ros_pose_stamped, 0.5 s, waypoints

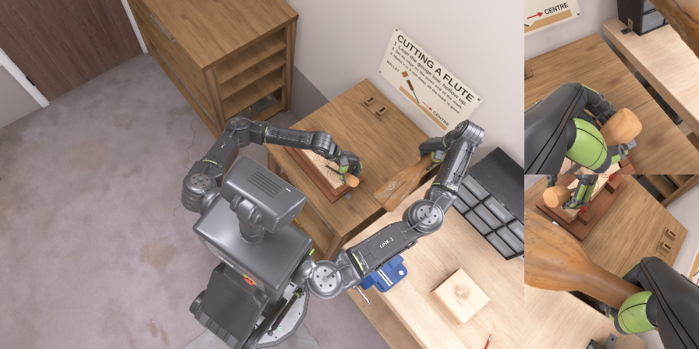R 607 -311 1094, -15 -36 -92, 25 89 -39, 0, tips 14 46 120, 21 45 124, 4 42 121, -12 47 122, -27 47 108. L 469 -105 979, -29 -35 -89, -89 45 10, 32, tips 16 -21 124, 21 -70 125, 4 -68 125, -12 -64 121, -27 -65 109. Base. Camera -173 -203 2278, 33 26 -91, 59 -81 -2
right_pose: {position: {x: 0.6066, y: -0.3109, z: 1.0945}, orientation: {x: -0.139, y: -0.970, z: 0.193, w: 0.050}}
right_gripper: {position: 0.0000}
right_thumb: {thumb_x: 0.0140, thumb_y: 0.0464, thumb_z: 0.1204}
right_index: {index_x: 0.0212, index_y: 0.0450, index_z: 0.1235}
right_middle: {middle_x: 0.0043, middle_y: 0.0422, middle_z: 0.1211}
right_ring: {ring_x: -0.0122, ring_y: 0.0473, ring_z: 0.1219}
right_little: {little_x: -0.0270, little_y: 0.0472, little_z: 0.1079}
left_pose: {position: {x: 0.4695, y: -0.1048, z: 0.9791}, orientation: {x: 0.518, y: -0.823, z: 0.076, w: 0.221}}
left_gripper: {position: 0.0322}
left_thumb: {thumb_x: 0.0163, thumb_y: -0.0215, thumb_z: 0.1243}
left_index: {index_x: 0.0210, index_y: -0.0696, index_z: 0.1254}
left_middle: {middle_x: 0.0042, middle_y: -0.0677, middle_z: 0.1253}
left_ring: {ring_x: -0.0123, ring_y: -0.0637, ring_z: 0.1211}
left_little: {little_x: -0.0273, little_y: -0.0648, little_z: 0.1090}
base: {forward: 0.0000, left: 0.0000, turn_left: 0.000}

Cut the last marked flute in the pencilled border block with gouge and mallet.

right_pose: {position: {x: 0.6049, y: -0.3111, z: 1.0964}, orientation: {x: -0.137, y: -0.970, z: 0.190, w: 0.061}}
right_thumb: {thumb_x: 0.0259, thumb_y: 0.0802, thumb_z: 0.0995}
right_index: {index_x: 0.0168, index_y: 0.0115, index_z: 0.0985}
right_middle: {middle_x: 0.0049, middle_y: 0.0366, middle_z: 0.1163}
right_little: {little_x: -0.0272, little_y: 0.0467, little_z: 0.1080}
left_pose: {position: {x: 0.4699, y: -0.1020, z: 0.9831}, orientation: {x: 0.516, y: -0.824, z: 0.078, w: 0.222}}
left_gripper: {position: 0.0178}
left_thumb: {thumb_x: 0.0204, thumb_y: -0.0591, thumb_z: 0.1101}
left_index: {index_x: 0.0202, index_y: -0.0489, index_z: 0.1191}
left_middle: {middle_x: 0.0048, middle_y: -0.0569, middle_z: 0.1212}
left_ring: {ring_x: -0.0116, ring_y: -0.0612, ring_z: 0.1199}
left_little: {little_x: -0.0274, little_y: -0.0654, little_z: 0.1090}
base: {forward: 0.0001, left: 0.0001, turn_left: 0.000}
